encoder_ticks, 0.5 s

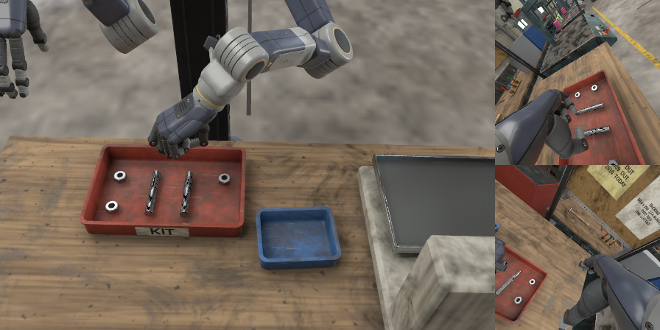R joints -23 78 29 88 -36 -116 -24, 561 -190 314, 0 0 -100, 100 0 0, 96, tips 15 -12 123, 21 106 124, 4 106 125, -13 107 122, -28 104 102. L joints 20 62 -52 74 71 -83 -34, 550 29 117, -1 0 -100, -29 96 0, 15, tips 17 -26 106, 17 -69 108, 6 -43 74, -10 -40 66, -21 -39 60. Torso joints 585. Camera 1160 158 756, -67 0 -74, -2 100 1
1784,2932,2384,3049,1634,732,1774,96,15,-12,123,21,106,124,4,106,125,-13,107,122,-28,104,102,2272,2759,1455,2889,2858,1102,1662,15,17,-26,106,17,-69,108,6,-43,74,-10,-40,66,-21,-39,60,585

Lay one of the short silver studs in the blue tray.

1783,2932,2383,3050,1634,732,1774,96,15,-12,123,21,106,124,4,106,125,-13,107,122,-28,104,102,2105,2787,1456,2632,2923,1155,1408,16,17,-25,107,18,-68,108,6,-44,74,-10,-40,66,-21,-39,60,586
